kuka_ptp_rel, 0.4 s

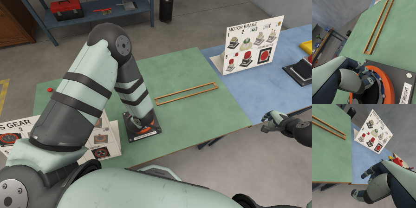R joints 148 31 -25 128 -10 24 -33, 421 -383 172, 1 0 -100, 98 -18 1, 20, tips 12 16 104, 13 62 105, 5 36 62, -8 34 55. L joints 112 -7 28 130 47 46 40, 388 114 72, -1 -1 -100, -100 -8 1, 7, tips 20 -32 103, 20 -48 104, 5 -55 103, -8 -34 49. Torso joints 802. Base. Head 12 60. Camera 121 9 718, 49 11 -87, 21 -98 0

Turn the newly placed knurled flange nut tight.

R: PTP_REL {A1 0.06, A2 -0.19, A3 0.12, A4 0.08, A5 0.15, A6 0.00, A7 0.22}
R: GRIP(20.6)
L: PTP_REL {A1 3.17, A2 9.89, A3 -14.28, A4 0.72, A5 -44.27, A6 1.46, A7 -57.71}
L: GRIP(0.0)
L: SET_thumb({thumb_x 3.7, thumb_y -2.6, thumb_z -1.2})
L: SET_index({index_x -0.3, index_y 1.3, index_z -0.1})
L: SET_middle({middle_x -0.1, middle_y 2.0, middle_z 0.0})
L: SET_ring({ring_x 0.0, ring_y -0.9, ring_z -0.8})
